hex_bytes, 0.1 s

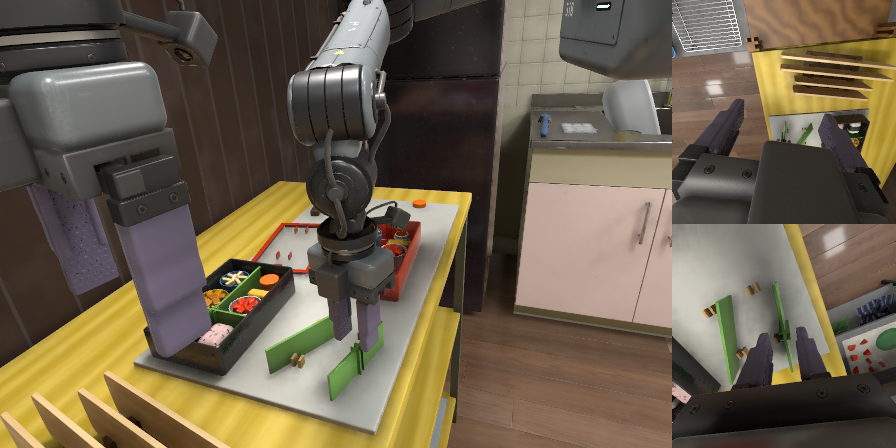R -3 356 441, 1 100 0, 80 0 -60, 31. L -131 129 209, 0 100 0, -78 0 62, 94. Base. Camera 1279, -3 41 91, 100 8 0

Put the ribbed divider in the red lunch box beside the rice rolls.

8007FC8297FD808803B41800800800800800800000800800800
